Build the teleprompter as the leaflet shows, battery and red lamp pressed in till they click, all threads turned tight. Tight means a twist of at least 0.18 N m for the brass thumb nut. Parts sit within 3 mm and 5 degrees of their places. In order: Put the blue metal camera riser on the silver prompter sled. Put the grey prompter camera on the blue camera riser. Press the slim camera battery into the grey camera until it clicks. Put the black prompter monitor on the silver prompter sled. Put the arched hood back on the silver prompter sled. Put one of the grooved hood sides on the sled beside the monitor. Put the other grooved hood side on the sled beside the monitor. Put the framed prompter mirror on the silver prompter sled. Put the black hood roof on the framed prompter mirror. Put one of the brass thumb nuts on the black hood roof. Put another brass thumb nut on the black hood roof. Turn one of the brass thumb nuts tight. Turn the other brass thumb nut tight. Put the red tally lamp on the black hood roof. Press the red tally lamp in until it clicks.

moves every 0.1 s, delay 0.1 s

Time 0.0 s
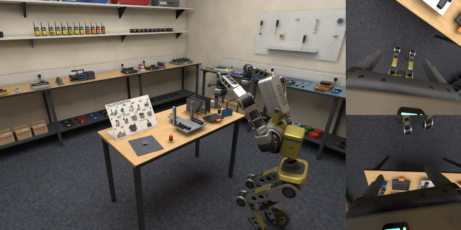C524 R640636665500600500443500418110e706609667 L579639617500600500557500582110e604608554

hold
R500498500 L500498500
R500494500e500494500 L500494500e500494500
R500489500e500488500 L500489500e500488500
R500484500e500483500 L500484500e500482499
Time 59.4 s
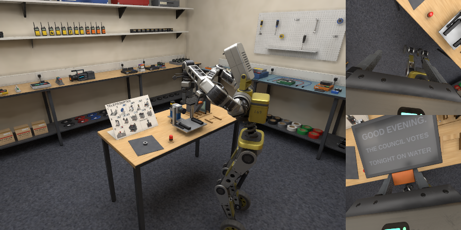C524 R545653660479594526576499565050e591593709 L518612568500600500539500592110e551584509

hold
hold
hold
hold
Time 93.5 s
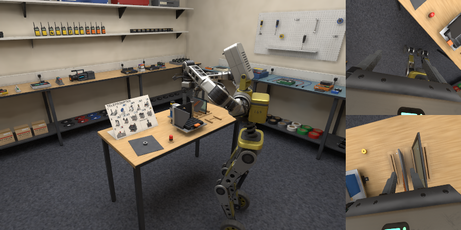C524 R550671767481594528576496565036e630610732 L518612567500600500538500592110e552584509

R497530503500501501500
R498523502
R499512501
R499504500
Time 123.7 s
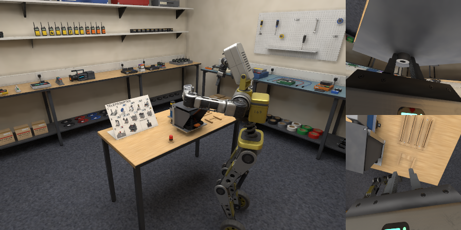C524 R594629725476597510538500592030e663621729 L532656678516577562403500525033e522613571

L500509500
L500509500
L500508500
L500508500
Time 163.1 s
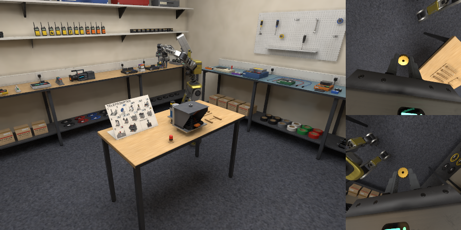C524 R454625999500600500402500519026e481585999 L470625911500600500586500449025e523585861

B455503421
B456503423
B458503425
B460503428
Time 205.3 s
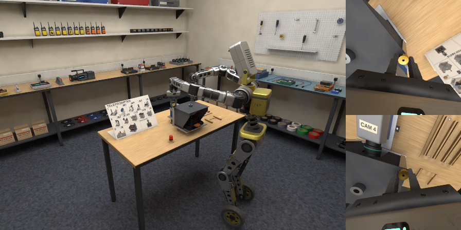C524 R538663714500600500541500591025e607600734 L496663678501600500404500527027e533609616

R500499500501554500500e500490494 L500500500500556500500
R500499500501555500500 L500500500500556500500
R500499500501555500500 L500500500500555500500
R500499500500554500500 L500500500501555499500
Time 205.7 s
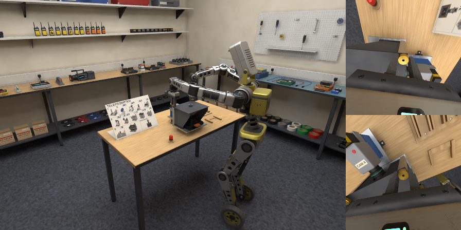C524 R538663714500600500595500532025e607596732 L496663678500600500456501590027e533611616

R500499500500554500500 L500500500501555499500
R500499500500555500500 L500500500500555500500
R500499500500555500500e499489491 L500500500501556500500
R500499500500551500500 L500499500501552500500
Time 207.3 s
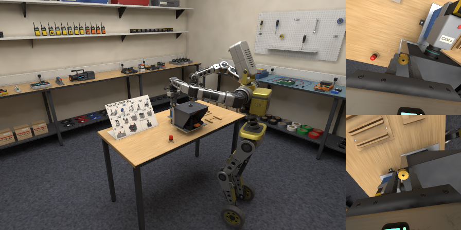C524 R538662713499600500566500425037e607591728 L496663678501600500567500574027e532611616

R500501500501445500500 L501501500499444500500
R500501500500445500500 L500501500499444500500
R500501500500445499500 L500500500500445500500
R500500500500446499500 L500500500500445500500
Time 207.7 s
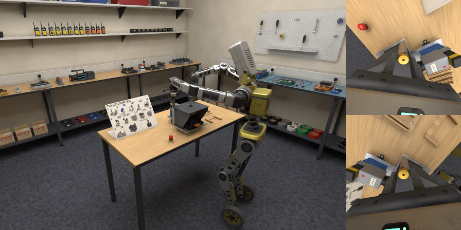C524 R538662714500600500600500497037e607594731 L496663678501600500490501600037e533611616

R500500499500446500500 L500500500499445500500
R500500500500445500500 L500500500499445500500
R500500500500445500500 L500500500500445500500
R500500500500446500500 L500500500500444500500e501494499
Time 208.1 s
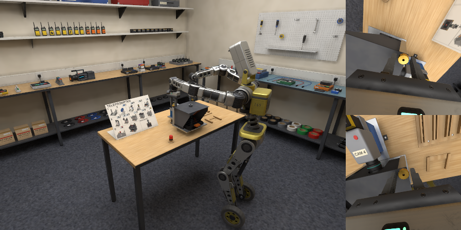C524 R538662713500600501570500572037e607598733 L496662678501600500420501560037e533610617

R500500500500446500500 L500500500499444500500
R500500500500445500500 L500500500499445501500
R500501500500445499500e500504501 L500500500499445501500
R500500500500446499500 L500500500500445500500
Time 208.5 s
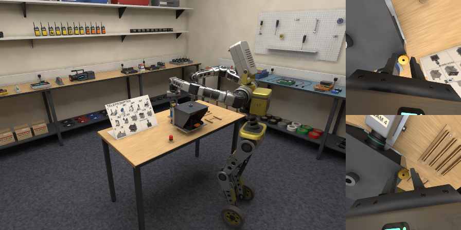C524 R538662714500600501495499600037e607601735 L496663678501600500402501480037e533608617

R500499500500446500500 L500500500500445500500
R500500500499445500500 L500500500500445500500
R500501500499445500500 L500500500500445500500
R500500500500446500500 L500500500499444500500
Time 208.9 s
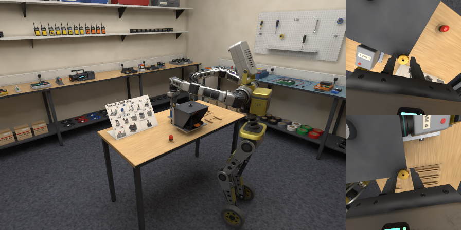C524 R538662713500600500423500564037e607604736 L496663678501600500448500414037e533607617

R501500500500446500500 L500500500499444500500
R500500500500445500500 L501500500499445500500
R500500500500445500500 L500500500500445500500e501495501
R500500500500446500500e498501499 L500500500500445500500
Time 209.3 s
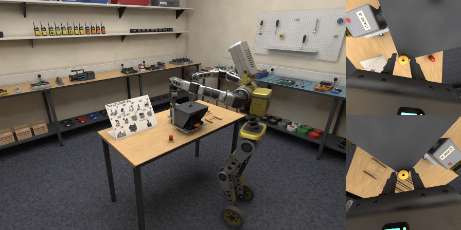C524 R538662714500600500401500487037e607606737 L496663678501600500529499404037e534606617

R500500500500446500500 L500500500499445500500
R500500500500445500500 L500500500499445500500
R500501500500445499500 L500499500499444500500
R500500500500446500500 L500500500500444500500
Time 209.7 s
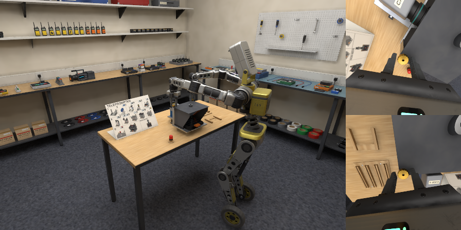C524 R538662714500600500442500419037e607608737 L496663678501600500590499457037e534604617

R500499499500449500500 L500500500500449500500
R500500500500468500500 L500500500500468500500
R500501500500489500500 L500500500
hold
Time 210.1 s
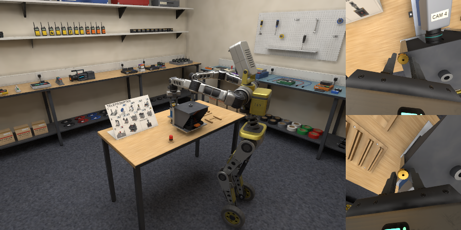C524 R538662713500600500506500400037e606609737 L496663678501600500597499525037e535603617

R500500500 L500500500500500500500
hold
L500500500
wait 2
L500501500
R500501500
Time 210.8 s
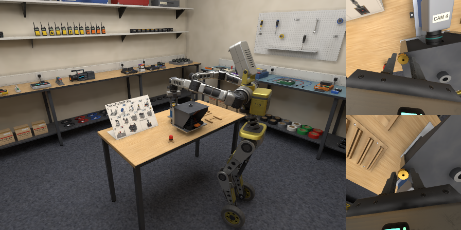C524 R538662714500600500507500400037e606609737 L496663678501600500596499526037e534603617

hold
hold
hold
R500500500500523500463 L500500500500523500463
R500500500500545500500 L500500500500546500500
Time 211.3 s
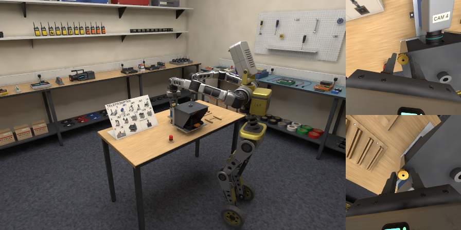C524 R538663714500600500507500400037e606609737 L496663678501600500596499526037e534603617

R500499500500553500500e499493498 L501500500500555500500
R500499500501555500500 L501500500500556500500
R500499500501555500500 L501500500500555499500
R500499500500555500500 L501500500501555499500
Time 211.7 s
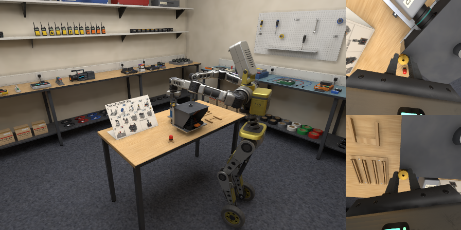C524 R538663714500600500438500422025e606607737 L496663678500600500588500453027e534605617

R500499500500555500500 L501500500501556499500e500500500
R500499500501554500500 L501500500500556500500
R500499500501554500500 L501500500500555500500
R500499500500555500500e500493498 L501500500501555500500
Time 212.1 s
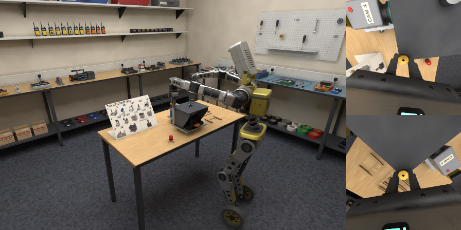C524 R538663714500600500400500492025e606606737 L496663678501600500524500403027e534606617

R500499500500555500500 L501500500501555499500
R500499500501555500500 L501500500500556499500
R500499500501555500500 L501500500500556500500
R500499500500554500500 L501500500501555500500
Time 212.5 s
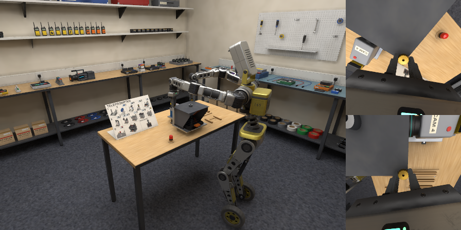C524 R538663714500600500427500568025e606604736 L496663678501600499444500417027e533607617

R500499500500554501500 L501500500501555499500
R500499500501555500500e501490496 L501499500500555499500
R500499500501555500500 L501499500500556499500
R500499500501555500500 L501499500501556499500
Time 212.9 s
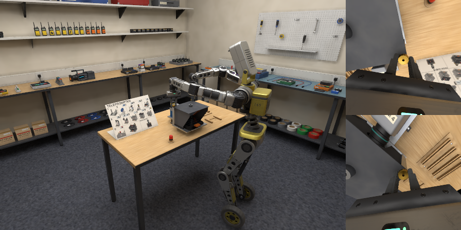C524 R538663714500600500500500600025e607601735 L496663678500600499401500485027e533609616

R500499500501554500500 L501499500501555499500
R500499500501554500500 L501499500501555499500
R500499500501555500500 L501499500500555499500
R500499500501555500500 L500499500500556500500
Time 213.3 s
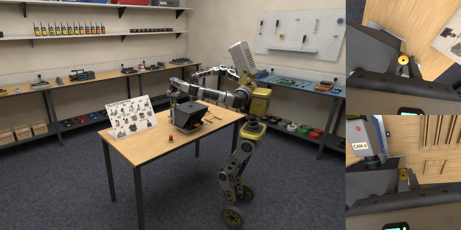C524 R538663714500600500573500568025e607598734 L496663678501600500423501564027e533610616

R500499500501554500500e500490493 L500499500501556500500
R500499500501555500500 L500499500501555499500
R500498500501555500500 L500499500500555500500
R500498500500554500500 L500499500500555500500
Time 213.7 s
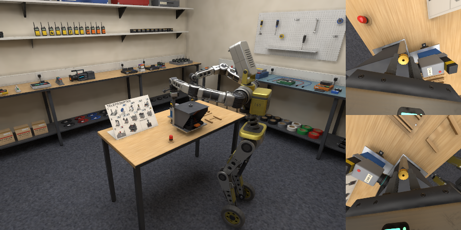C524 R538663714500600500600500492025e607595731 L496663678501600500495500600027e532611616

R500498500500554500500 L500499500501556500500
R500498500500551500500 L500499500501552500500e500498499
R500498500500532500500 L500499500501532500500
R500498500500512500500 L500499500500511500500
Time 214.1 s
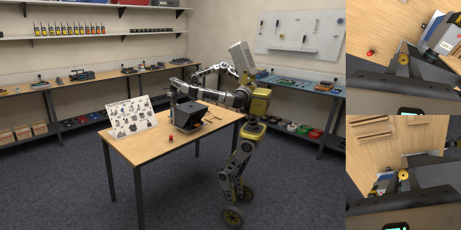C524 R538663714500600500564500423025e607592729 L496663678501600500570500572027e532612616

hold
hold
R500498500500477500512 L500499500500477500510
R500498500500455500500 L500499500500454500500
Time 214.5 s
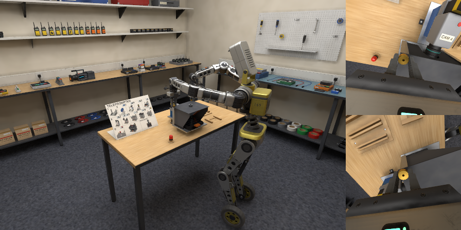C524 R538663714500600500555500417025e607591729 L496663678501600500576500565027e532611616

R500498500500447500500 L501500500500445500500
R500498500500446500500 L501500500500445500500
R500500500500446500500 L500500499499445500500
R500502500500447500500e500505503 L500501499499444500500
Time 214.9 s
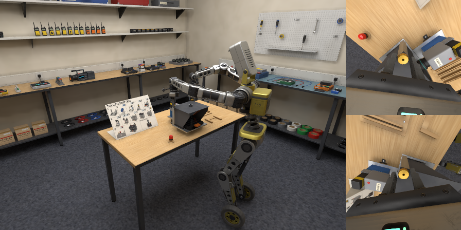C524 R538662714500600500597500475037e607594731 L496663678501600500512500599037e532611616

R500501500500447500500 L500501500500444500500
R501500499500446500500 L500500500500445500500
R501501500500446499500 L500499500500445500500
R500501500500447500500 L500499500499445500500e502494500
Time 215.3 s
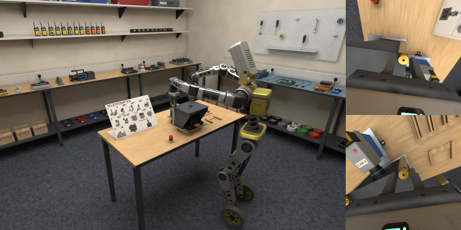C524 R538662713500600500585500553037e607597733 L496663678501600500434501575037e532611616

R500500500500447500500 L500500500499445500500
R500500500500446500500 L500500501500445500500
R500500500500446500500 L500500500500444500500
R500500500500447500500 L500500499499444500500
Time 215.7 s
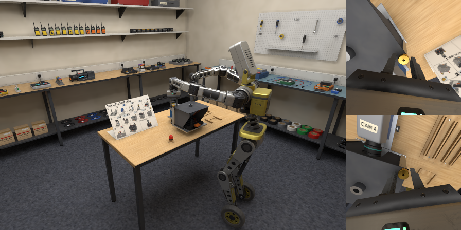C524 R538663713500600500520500598037e607601735 L496663678501600500400501502037e533609617

R500500500500447500500 L500500500499445500500
R500500500500447500500 L500500501500445501500
R500500500500446500500e500503501 L500500500500445501500
R500500500500446500500 L500500500499445500500
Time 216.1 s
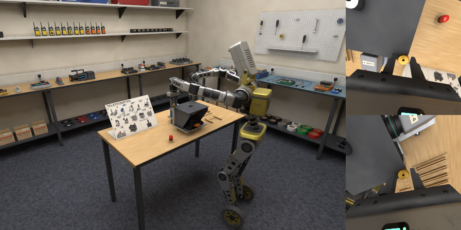C524 R538663714500600500444500583037e607604736 L496663678501600500432500427037e533608616

R500500500500447500500 L500500500499445500500e503493502
R500500500500447500500 L500500500500444500500
R500500500500446500500 L500499500500444500500
R500501500500446499500 L500500499500445500500
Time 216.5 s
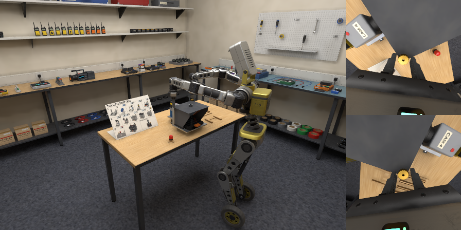C524 R538662714500600500401499516037e607605736 L496663678501600500509500400037e534606617

R500500500500447499500 L500500500499445500500
R500500500500447500500 L500500500499445500500
R500500500500446500500 L500500500500445500500
R500500500500446500500 L500500500500445500500
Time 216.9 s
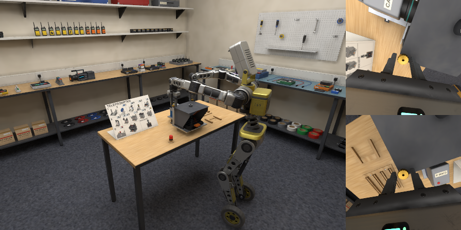C524 R538663714500600500420500440037e606608737 L496663678501600500580499439037e534605617

R500500499500447500500e500500500 L500500500499444500500
R500500500500451500500 L500500500499448500500
R500500500500469500500 L500500500500468500500
R500500500500489499500 L500500500500489500500
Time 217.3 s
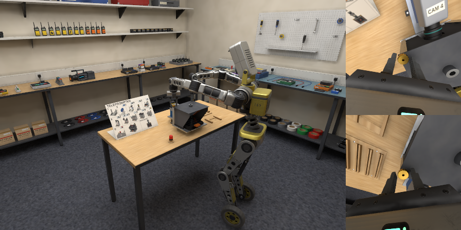C524 R538663714499600500486500401037e606609737 L496663678501600499599499517037e535603618

hold
R500500500500500500500
hold
R500500500500503500463 L500500500500504500463
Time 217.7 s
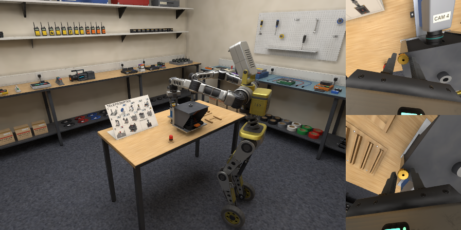C524 R538663713500600500496500400037e606609737 L496663678501600499596499526037e535603618

R500500500500520500500 L500500500501522500500
R500500500500539500500 L500500500501541500500
R500500500500548500500 L500500500500550500500
R500500500500549500500 L500500500500551500500
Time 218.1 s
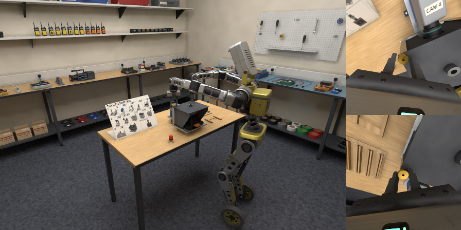C524 R538663714500600500467500406027e606609737 L496663678501600500600499494037e534604617

R500500500500548500500 L501500500500552500500
R500500500501548500500 L501500500500552500500
R500500500501549500500 L501500500501552499500
R500500500500549500500e500493498 L501500500501552499500
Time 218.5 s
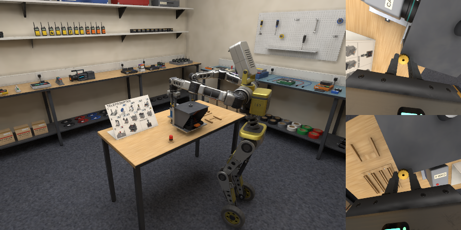C524 R538663714500600500412500452027e606607737 L496663678500600499567499426025e534606617

R500500500500549500500 L501500500500552500500
R500500500500549500500 L501500500500552500500
R500500500500548500500 L501500500501552500500
R500500500501548500500 L501500500501552499500e500499499
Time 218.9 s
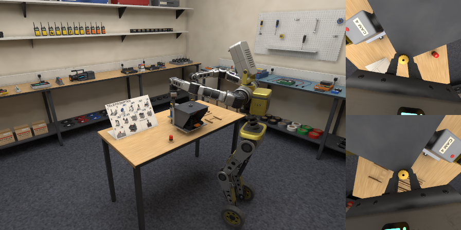C524 R538663714500600500403500524027e606605736 L496663678500600500495500400025e533607617

R500500500501549500500 L501500500500552499500
R500500500500549501500 L501500500500552499500
R500500500500549501500 L501499500501552499500
R500499500500549500500 L501499500501552499500
